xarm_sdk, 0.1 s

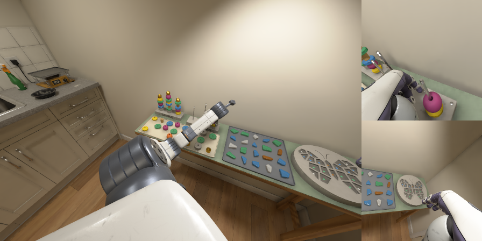R 478 30 423, 0 0 -100, 100 0 0, 96, tips 15 -12 123, 21 106 124, 4 106 125, -13 107 122, -28 104 102. L 573 534 77, 33 0 -94, -2 -100 0, 39, tips 15 -10 124, 15 -84 126, 6 -44 74, -10 -40 65, -21 -39 59. Base. Head 63 40. Camera 90 75 608, 35 68 -64, 89 -46 0
right.set_servo_cartesian([477.8, 30.5, 423.2, -179.9, 0.0, 90.0])
right.set_gripper_position(850)
right.move_thumb(14.9, -12.0, 123.1)
right.move_index(21.1, 105.6, 124.2)
right.move_middle(3.9, 106.3, 125.3)
right.move_ring(-12.5, 106.7, 121.6)
right.move_little(-28.1, 104.4, 102.2)
left.set_servo_cartesian([572.7, 534.3, 77.4, -180.0, -19.2, -1.0])
left.set_gripper_position(345)
left.move_thumb(14.8, -9.8, 124.5)
left.move_index(14.6, -83.5, 125.7)
left.move_middle(6.5, -43.9, 73.8)
left.move_ring(-9.7, -39.6, 64.7)
left.move_little(-21.1, -38.7, 59.1)
base.move(0.0, 0.0, 0.0)
head.move(62.7, 39.8)

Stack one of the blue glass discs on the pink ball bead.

right.set_servo_cartesian([477.2, 30.8, 423.5, -180.0, 0.0, 90.0])
left.set_servo_cartesian([524.9, 539.9, 80.5, -180.0, -19.2, -1.0])
left.set_gripper_position(346)
left.move_thumb(14.8, -9.9, 124.5)
left.move_index(14.6, -84.5, 125.6)
left.move_middle(6.5, -44.0, 73.4)
left.move_ring(-9.7, -40.6, 65.7)
left.move_little(-21.6, -38.9, 58.3)
base.move(-0.1, -0.2, 0.0)
head.move(62.6, 39.7)
